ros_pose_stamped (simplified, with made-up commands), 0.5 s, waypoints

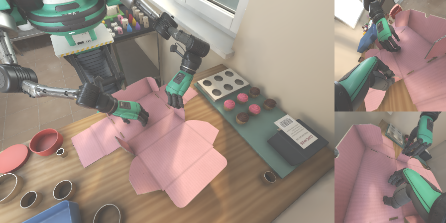R 518 54 868, 2 1 -100, 27 96 2, 43, tips 15 18 124, 21 76 125, 4 77 125, -13 77 122, -28 79 109. L 559 226 921, 13 4 -99, -21 98 1, 0, tips 15 -38 124, 22 -50 125, 5 -52 124, -13 -52 122, -28 -50 110. Base. Camera 883 3 1397, -51 29 -81, 50 87 0
right_pose: {position: {x: 0.5184, y: 0.0540, z: 0.8676}, orientation: {x: 0.136, y: 0.991, z: 0.007, w: 0.008}}
right_gripper: {position: 0.0433}
right_thumb: {thumb_x: 0.0152, thumb_y: 0.0180, thumb_z: 0.1240}
right_index: {index_x: 0.0212, index_y: 0.0760, index_z: 0.1254}
right_middle: {middle_x: 0.0041, middle_y: 0.0765, middle_z: 0.1250}
right_ring: {ring_x: -0.0129, ring_y: 0.0774, ring_z: 0.1216}
right_little: {little_x: -0.0276, little_y: 0.0794, little_z: 0.1093}
left_pose: {position: {x: 0.5593, y: 0.2265, z: 0.9209}, orientation: {x: -0.105, y: 0.992, z: 0.012, w: 0.068}}
left_gripper: {position: 0.0000}
left_thumb: {thumb_x: 0.0151, thumb_y: -0.0385, thumb_z: 0.1240}
left_index: {index_x: 0.0216, index_y: -0.0498, index_z: 0.1255}
left_middle: {middle_x: 0.0051, middle_y: -0.0518, middle_z: 0.1240}
left_ring: {ring_x: -0.0126, ring_y: -0.0523, ring_z: 0.1218}
left_little: {little_x: -0.0285, little_y: -0.0503, little_z: 0.1097}
base: {forward: 0.0000, left: 0.0000, turn_left: 0.000}

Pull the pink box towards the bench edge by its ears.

right_pose: {position: {x: 0.5194, y: 0.0540, z: 0.8666}, orientation: {x: 0.136, y: 0.991, z: 0.007, w: 0.008}}
right_gripper: {position: 0.0492}
right_thumb: {thumb_x: 0.0176, thumb_y: 0.0115, thumb_z: 0.1255}
right_index: {index_x: 0.0211, index_y: 0.0768, index_z: 0.1255}
right_middle: {middle_x: 0.0041, middle_y: 0.0762, middle_z: 0.1257}
right_ring: {ring_x: -0.0128, ring_y: 0.0778, ring_z: 0.1218}
left_pose: {position: {x: 0.5604, y: 0.2266, z: 0.9195}, orientation: {x: -0.105, y: 0.992, z: 0.012, w: 0.068}}
left_thumb: {thumb_x: 0.0208, thumb_y: -0.0761, thumb_z: 0.1023}
left_index: {index_x: 0.0186, index_y: -0.0267, index_z: 0.1134}
left_middle: {middle_x: 0.0051, middle_y: -0.0444, middle_z: 0.1201}
left_ring: {ring_x: -0.0117, ring_y: -0.0461, ring_z: 0.1188}
left_little: {little_x: -0.0255, little_y: -0.0471, little_z: 0.1087}
base: {forward: -0.0001, left: 0.0000, turn_left: 0.000}
